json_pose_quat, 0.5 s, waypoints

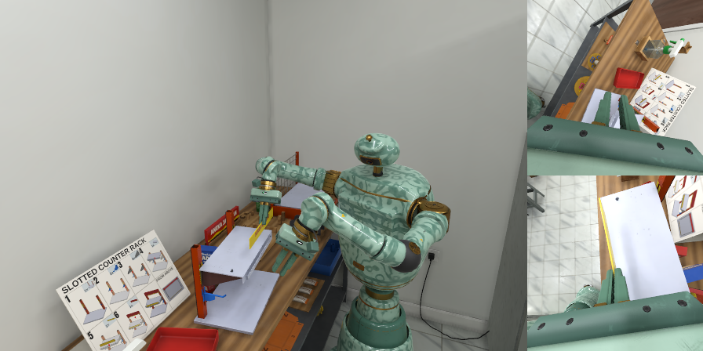R 511 -169 313, 40 30 -87, 62 -79 1, 2. L 667 150 332, 46 -24 -85, 67 -53 51, 15. Base. Camera 1175 854 900, -52 -79 -31, -83 56 -3
{"right": {"position": [0.511, -0.169, 0.313], "rotation": [0.080, -0.913, -0.316, -0.246], "gripper": 0.002}, "left": {"position": [0.667, 0.150, 0.332], "rotation": [0.220, 0.861, 0.432, 0.156], "gripper": 0.015}, "base": [0.000, 0.000, 0.000]}

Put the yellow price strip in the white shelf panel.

{"right": {"position": [0.553, -0.118, 0.281], "rotation": [0.082, -0.911, -0.319, -0.250], "gripper": 0.000}, "left": {"position": [0.666, 0.151, 0.332], "rotation": [0.221, 0.860, 0.433, 0.157]}, "base": [0.000, 0.000, 0.001]}
